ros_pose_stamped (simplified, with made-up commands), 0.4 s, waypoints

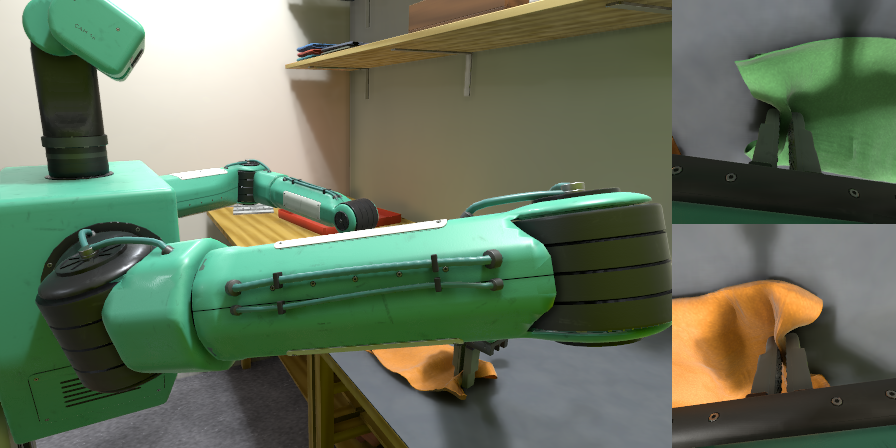R 563 -206 14, 0 3 -100, 19 -98 -3, 6. L 536 104 14, 1 4 -100, 14 99 4, 10. Base. Camera 61 -706 443, 46 86 -25, 88 -47 0
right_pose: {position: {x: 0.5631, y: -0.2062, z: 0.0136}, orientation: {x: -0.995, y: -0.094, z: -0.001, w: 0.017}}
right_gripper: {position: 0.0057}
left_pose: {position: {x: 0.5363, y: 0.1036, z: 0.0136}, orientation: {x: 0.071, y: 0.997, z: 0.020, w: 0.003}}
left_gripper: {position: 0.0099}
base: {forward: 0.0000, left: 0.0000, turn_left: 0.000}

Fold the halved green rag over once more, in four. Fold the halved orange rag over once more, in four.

right_pose: {position: {x: 0.5621, y: -0.2003, z: 0.0167}, orientation: {x: -0.995, y: -0.097, z: 0.001, w: 0.014}}
right_gripper: {position: 0.0068}
left_pose: {position: {x: 0.5381, y: 0.1105, z: 0.0172}, orientation: {x: 0.071, y: 0.997, z: 0.018, w: 0.000}}
left_gripper: {position: 0.0052}
base: {forward: 0.0000, left: 0.0003, turn_left: 0.001}
